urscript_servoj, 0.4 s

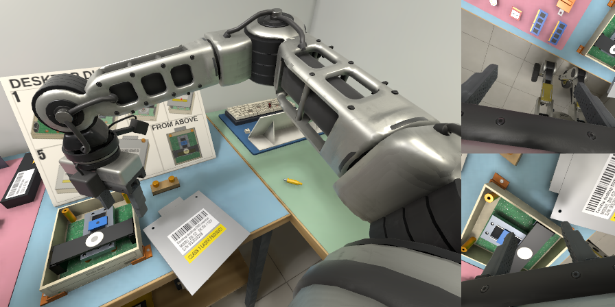R joints 106 23 -104 100 -77 80 -52, 419 -50 81, 0 1 -100, -81 -58 0, 64. L joints -21 134 42 107 132 -89 40, 371 253 257, 0 0 -100, 0 -100 0, 110. Torso joints 308. Head -40 38. Camera 106 -55 394, 60 -51 -62, -64 -77 0
servoj([1.8450, 0.3961, -1.8110, 1.7381, -1.3369, 1.3983, -0.9010]) # right
rq_move(107) # right
servoj([-0.3710, 2.3322, 0.7265, 1.8640, 2.3004, -1.5535, 0.7064]) # left
rq_move(0) # left
set_torso([0.308])
set_head([-0.6964, 0.6637])

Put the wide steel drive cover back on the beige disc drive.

servoj([1.8219, 0.5913, -1.7873, 1.8415, -1.3919, 1.4425, -1.7551]) # right
rq_move(82) # right
set_head([-0.6944, 0.6642])
